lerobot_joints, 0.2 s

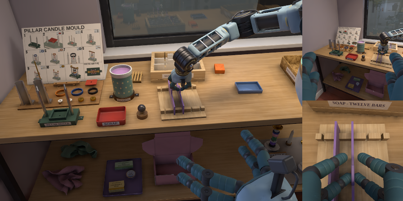R joints 65 42 -86 94 -136 97 34, 514 -288 82, 18 -50 -85, -94 -35 0, 15, tips 19 -15 131, 19 16 131, -19 8 129, -19 -8 129. L joints -28 19 67 129 124 -86 36, 316 358 348, 70 -71 -7, -72 -70 -2, 112, tips 19 66 131, 19 -66 131, -19 -66 131, -19 66 131. Torso joints 740. Base. Camera 319 673 677, 27 -78 -57, -95 -30 -5
{"right_j1.pos": 65.1, "right_j2.pos": 42.3, "right_j3.pos": -85.5, "right_j4.pos": 94.1, "right_j5.pos": -136.2, "right_j6.pos": 96.9, "right_j7.pos": 33.5, "right_grip.pos": 13, "right_thumb_x.pos": 18.6, "right_thumb_y.pos": -15.4, "right_thumb_z.pos": 130.7, "right_index_x.pos": 18.6, "right_index_y.pos": 15.5, "right_index_z.pos": 130.8, "right_middle_x.pos": -18.6, "right_middle_y.pos": 8.2, "right_middle_z.pos": 129.2, "right_ring_x.pos": -18.6, "right_ring_y.pos": -7.7, "right_ring_z.pos": 129.1, "left_j1.pos": -27.8, "left_j2.pos": 18.9, "left_j3.pos": 67.2, "left_j4.pos": 129.4, "left_j5.pos": 123.8, "left_j6.pos": -85.7, "left_j7.pos": 35.7, "left_grip.pos": 100, "left_thumb_x.pos": 18.6, "left_thumb_y.pos": 66.1, "left_thumb_z.pos": 131.0, "left_index_x.pos": 18.6, "left_index_y.pos": -66.2, "left_index_z.pos": 131.0, "left_middle_x.pos": -18.6, "left_middle_y.pos": -66.2, "left_middle_z.pos": 131.0, "left_ring_x.pos": -18.6, "left_ring_y.pos": 66.1, "left_ring_z.pos": 131.0, "t1.pos": 739.5, "forward.pos": 0.0, "left.pos": 0.0, "turn_left.pos": 0.0}

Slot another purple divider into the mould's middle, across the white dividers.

{"right_j1.pos": 68.1, "right_j2.pos": 43.8, "right_j3.pos": -83.5, "right_j4.pos": 97.7, "right_j5.pos": -133.6, "right_j6.pos": 101.2, "right_j7.pos": 32.4, "right_grip.pos": 13, "right_thumb_x.pos": 18.6, "right_thumb_y.pos": -15.1, "right_thumb_z.pos": 130.7, "right_index_x.pos": 18.6, "right_index_y.pos": 15.3, "right_index_z.pos": 130.7, "right_middle_x.pos": -18.6, "right_middle_y.pos": -7.4, "right_middle_z.pos": 121.3, "right_ring_x.pos": -18.6, "right_ring_y.pos": 7.8, "right_ring_z.pos": 121.3, "left_j1.pos": -27.8, "left_j2.pos": 18.9, "left_j3.pos": 67.3, "left_j4.pos": 129.4, "left_j5.pos": 123.8, "left_j6.pos": -85.7, "left_j7.pos": 35.7, "left_grip.pos": 100, "left_thumb_x.pos": 18.6, "left_thumb_y.pos": 66.1, "left_thumb_z.pos": 131.0, "left_index_x.pos": 18.6, "left_index_y.pos": -66.2, "left_index_z.pos": 131.0, "left_middle_x.pos": -18.6, "left_middle_y.pos": -66.2, "left_middle_z.pos": 131.0, "left_ring_x.pos": -18.6, "left_ring_y.pos": 66.2, "left_ring_z.pos": 131.0, "t1.pos": 739.6, "forward.pos": 0.1, "left.pos": 0.1, "turn_left.pos": 0.0}
